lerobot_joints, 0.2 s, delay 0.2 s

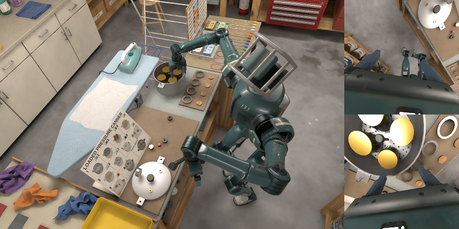R joints 76 100 -81 102 -89 85 -96, 321 -543 181, 0 -1 -100, -99 -16 0, 86. L joints 138 49 -117 91 -60 102 -142, 440 289 422, -1 0 -100, 0 -100 0, 110. Torso joints 389. Base. Camera 527 724 1409, -5 -61 -79, -97 23 -11
{"right_j1.pos": 75.9, "right_j2.pos": 99.5, "right_j3.pos": -80.6, "right_j4.pos": 102.5, "right_j5.pos": -89.0, "right_j6.pos": 84.9, "right_j7.pos": -96.0, "right_grip.pos": 79, "left_j1.pos": 138.5, "left_j2.pos": 49.4, "left_j3.pos": -116.5, "left_j4.pos": 91.0, "left_j5.pos": -59.5, "left_j6.pos": 101.9, "left_j7.pos": -142.4, "left_grip.pos": 100, "t1.pos": 388.7, "forward.pos": 0.0, "left.pos": 0.0, "turn_left.pos": 0.0}

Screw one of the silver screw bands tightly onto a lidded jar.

{"right_j1.pos": 75.1, "right_j2.pos": 112.0, "right_j3.pos": -87.8, "right_j4.pos": 118.9, "right_j5.pos": -90.7, "right_j6.pos": 76.7, "right_j7.pos": -108.4, "right_grip.pos": 79, "left_j1.pos": 138.6, "left_j2.pos": 49.3, "left_j3.pos": -116.5, "left_j4.pos": 90.8, "left_j5.pos": -59.5, "left_j6.pos": 102.0, "left_j7.pos": -142.4, "left_grip.pos": 100, "t1.pos": 387.9, "forward.pos": 0.0, "left.pos": 0.0, "turn_left.pos": 0.0}
